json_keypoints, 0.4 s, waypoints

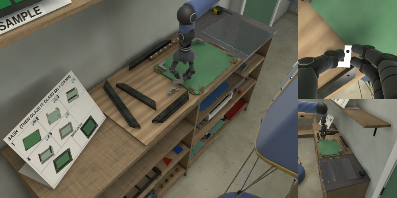R 639 -235 90, 1 0 -100, -82 -57 -1, 11, tips 0 -17 176, 15 17 178, -15 17 178. Base. Camera 163 823 1124, 37 -58 -73, -84 -54 0
{"arm": {"points": [637.7, -234.8, 210.2, 651.3, -226.2, 90.4, 626.2, -243.8, 90.1], "thumb": [0.0, -16.5, 176.2], "index": [15.2, 16.7, 177.5], "middle": [-15.2, 16.5, 178.0]}, "base": [0.0, 0.0, 0.000]}

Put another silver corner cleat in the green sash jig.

{"arm": {"points": [587.6, -249.0, 211.1, 597.7, -249.8, 91.1, 577.7, -249.9, 91.1], "thumb": [0.0, -3.0, 170.7], "index": [15.2, 5.7, 173.6], "middle": [-15.2, 4.6, 173.8]}}
